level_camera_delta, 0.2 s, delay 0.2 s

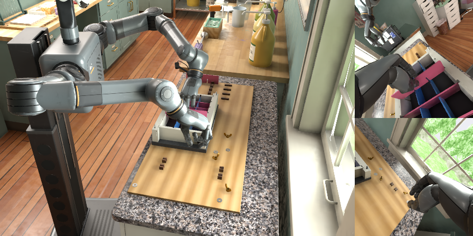R 60 659 866, -1 100 0, 100 1 8, 14, tips 17 32 124, 25 62 124, 6 62 125, -13 40 67. L 39 752 1208, -3 100 -9, 25 10 96, 0, tips 17 -39 123, 24 -52 124, 6 -52 124, -14 -43 56. Base. Camera 874, 0 55 84, 100 0 0

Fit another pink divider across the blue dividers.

R500500500500500500501t500500500i500500500m500500500r500500499 L500509500t505470484i498519491m500515492r500500500 B500500500
